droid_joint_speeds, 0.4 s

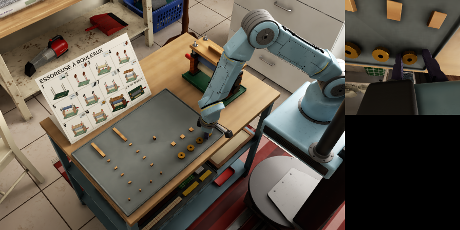R joints -49 49 11 113 -29 23 50, 315 390 19, -1 0 -100, 38 -93 0, 38. Torso joints 553. Base. Camera -169 1056 1168, 45 -43 -78, -69 -72 0

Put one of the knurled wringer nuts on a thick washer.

[0.00, 0.00, 0.00, 0.00, 0.00, 0.00, 0.00, 0.99, 0.000, 0.000, 0.000, 0.000]
